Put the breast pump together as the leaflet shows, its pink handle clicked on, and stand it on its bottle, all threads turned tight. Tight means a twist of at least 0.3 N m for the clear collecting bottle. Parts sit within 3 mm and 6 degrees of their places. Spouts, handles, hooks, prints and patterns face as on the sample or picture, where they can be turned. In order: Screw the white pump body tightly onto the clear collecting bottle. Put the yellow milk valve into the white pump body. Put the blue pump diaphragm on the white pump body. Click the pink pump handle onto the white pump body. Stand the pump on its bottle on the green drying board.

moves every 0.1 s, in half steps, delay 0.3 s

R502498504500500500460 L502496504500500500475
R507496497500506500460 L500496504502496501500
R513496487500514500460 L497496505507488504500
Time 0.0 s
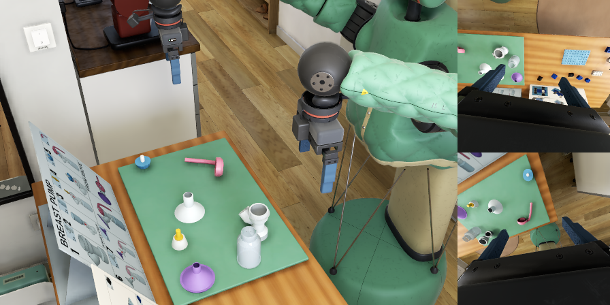C540 R461686554500600500478500598110e488648677 L538674442500600500522500403110e661645424

R527496467500530500500 L490498508515474509500
R542498446500548500500 L481502512524458514500
R557500425499560502500e510468425 L474504517533446515500
R565502411499570502478e516462412 L468506518540438515500
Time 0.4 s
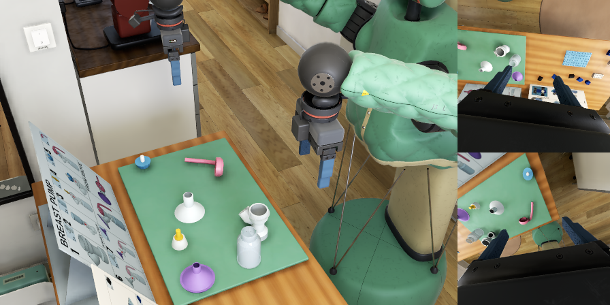C540 R463686552500600500485500599110e488648676 L537674443498600503528504404085e661646424

R571506405500574500500e518464404 L467510520545436511500
R572512403498574499500e520470400 L466516522547438507500
R570518407497572501500e523474400 L464522521549442504500
R570522407499572502500e528476395 L466526522553444501500
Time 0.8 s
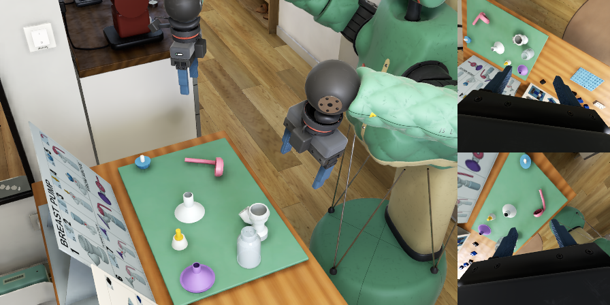C540 R475687535500600501530500595069e491641663 L531676446482595524561530427085e663652421

R569526408500572500500e531480395 L468532518553446497500
R569534408498572499500e533484394 L471540517557448495500
R566540414497572501500 L473548519559454491500e498596476
R560544419499572502500 L473554519561458488500e504566486
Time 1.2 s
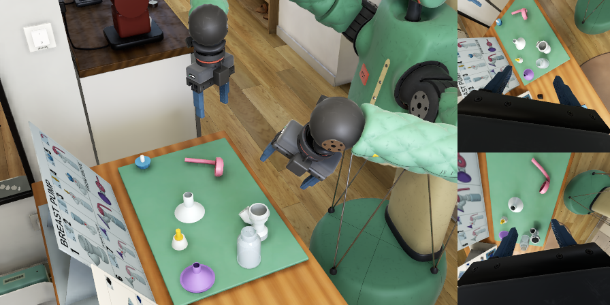C540 R489692515500600501574500567069e497633644 L524682449466582546583549473085e665665416

R557554425500574500500 L474562517563460484500e512534496
R557566429498576499500 L476576516568462480500e515526498
R547562442497568501500 L481576512562468482500
R529544464499548502500 L489554507543480486500
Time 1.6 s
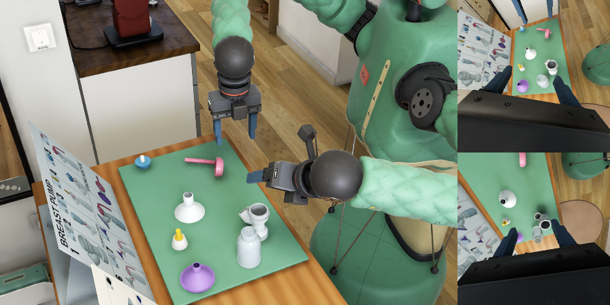C540 R502701496500600501598500521069e505628625 L517693452453561564587543523085e667681412

R515526483499528502500 L496530507525490494500
R509518493498520499500 L498522508516494496500
R509516493498518499500 L499520506516494496500e492530493
R510518492500518500500 L498522503517494494500e492546490
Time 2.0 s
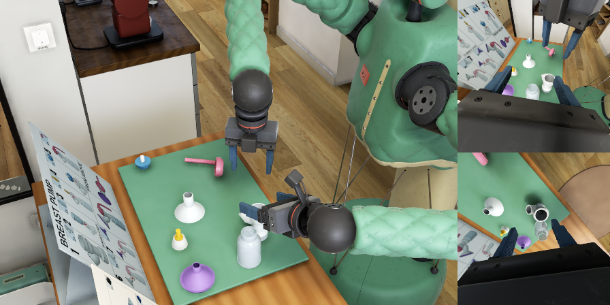C540 R510713485500600501598500479069e512627610 L513707454446540574584518552085e670683413

R511520490500518500500 L499524502517494494500e490558489
R510518492500516500500 L499522502515496495500e492554490
R506518494499516502500 L500522504509496496500e491548492
R507516497499516502500 L499522506509498496500e491546492
